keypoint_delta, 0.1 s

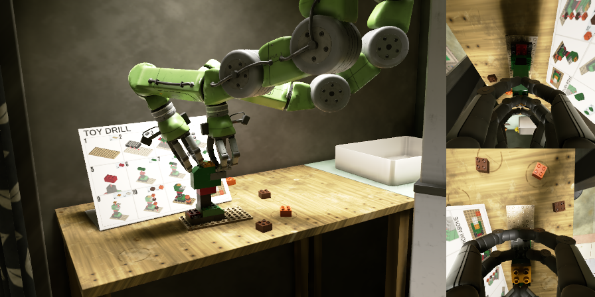R -5 278 1104, 9 99 4, 37 0 -93, 0, tips 18 -9 130, 18 4 130, -18 16 130, -18 -17 130. L -91 256 1070, 41 90 16, -37 0 93, 0, tips 18 7 146, 18 -6 147, -18 -5 146, -18 8 146. Base. Camera 427, -1 20 98, 100 4 0

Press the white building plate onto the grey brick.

R500504500501499501501499501t500502499i500498498m500497499r500503499 L501508500t500498499i500504498m500503498r500497499 B500500500
